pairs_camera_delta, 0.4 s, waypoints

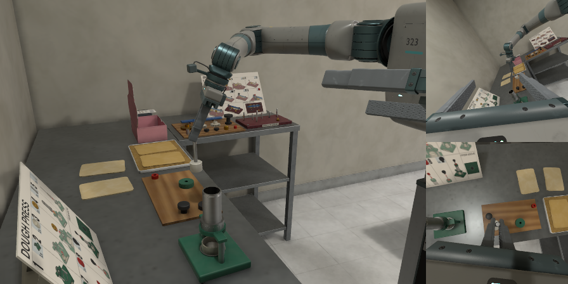R -61 -18 1066, -38 88 27, -10 -33 94, 11. L 221 -73 531, -61 -18 77, 74 23 63, 128. Base. Camera 583, -1 -95 -33

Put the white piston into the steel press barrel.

R: position x=+51 y=-13 z=-159 rotation rx=-0.6 ry=-13.4 rz=-4.1 grip=-11 | L: position x=+0 y=+0 z=+0 rotation rx=+0.1 ry=+0.0 rz=+0.0 | base forward=+0 left=+0 turn_left=+0.0
